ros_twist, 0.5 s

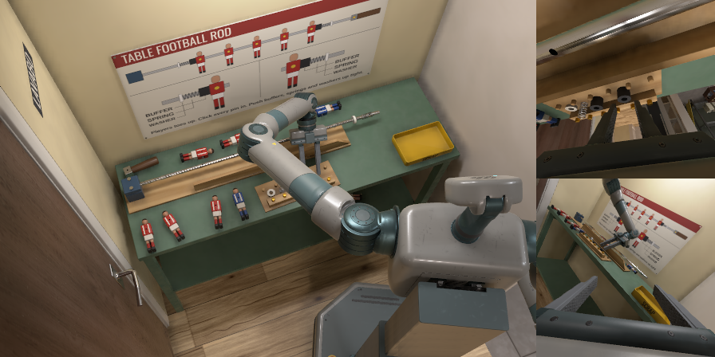R 345 -101 113, 60 79 -12, 73 -48 48, 128. L 463 361 57, -65 -17 -74, 25 -97 0, 41. Base. Camera -482 414 1791, 46 5 -89, 10 -100 -1

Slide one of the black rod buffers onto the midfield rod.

right_twist: {linear: {x: 0.000, y: 0.000, z: 0.000}, angular: {x: 0.00, y: 0.00, z: 0.00}}
right_gripper: {position: 0.128}
left_twist: {linear: {x: 0.000, y: 0.001, z: -0.023}, angular: {x: 0.00, y: 0.01, z: 0.00}}
left_gripper: {position: 0.001}
cmd_vel: {linear: {x: 0.000, y: 0.000}, angular: {z: 0.000}}
